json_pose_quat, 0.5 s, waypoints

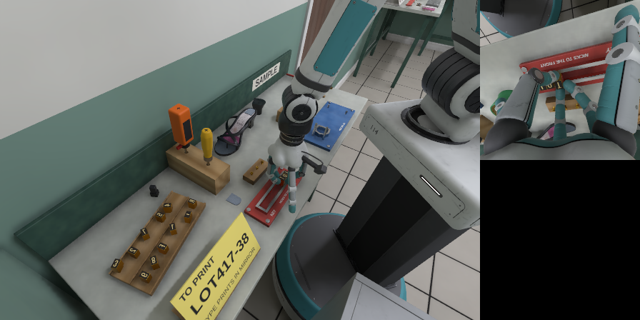R 372 -79 845, -1 1 -100, 90 -44 -1, 16, tips 0 -15 147, 105 -34 136, 8 11 146, -10 15 147, -109 -35 133. Base. Camera 619 338 1379, -19 -68 -71, -97 23 4
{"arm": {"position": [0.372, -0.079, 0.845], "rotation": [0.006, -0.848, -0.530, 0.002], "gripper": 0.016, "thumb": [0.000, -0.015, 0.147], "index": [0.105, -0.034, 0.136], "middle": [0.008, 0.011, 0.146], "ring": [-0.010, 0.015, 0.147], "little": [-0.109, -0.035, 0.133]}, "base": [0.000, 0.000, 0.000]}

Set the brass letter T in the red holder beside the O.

{"arm": {"position": [0.371, -0.080, 0.840], "gripper": 0.001, "thumb": [0.000, -0.012, 0.145], "index": [0.104, -0.034, 0.136], "middle": [0.007, 0.011, 0.146], "ring": [-0.009, 0.010, 0.145]}}
